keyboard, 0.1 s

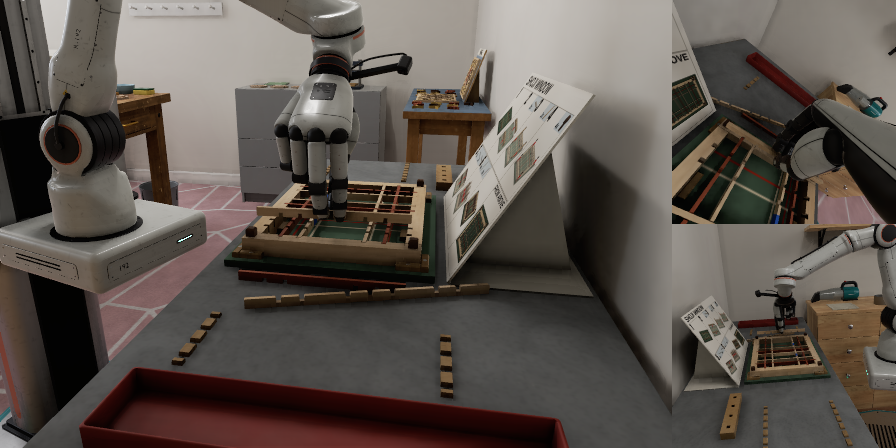R -4 236 735, -1 100 -4, -18 -4 -98, 1, tips 21 56 177, 34 77 178, 9 78 178, -14 61 79, -31 59 72. Camera 314, 0 34 94, 100 0 0

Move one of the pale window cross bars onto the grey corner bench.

> a5 s22 x1
